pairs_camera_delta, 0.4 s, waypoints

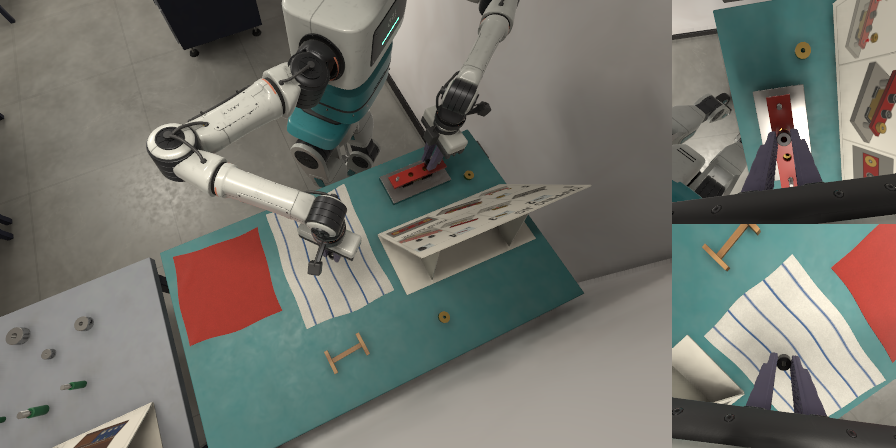R -10 77 814, 3 35 94, -90 -40 18, 21. L 269 -180 925, 2 35 94, 40 85 -33, 21. Base. Camera 1758, -2 -35 -94

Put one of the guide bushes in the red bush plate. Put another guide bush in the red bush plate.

R: position x=+0 y=+0 z=+0 grip=-21 | L: position x=+1 y=+4 z=+11 rotation rx=+0.0 ry=-0.1 rz=-0.5 grip=-21
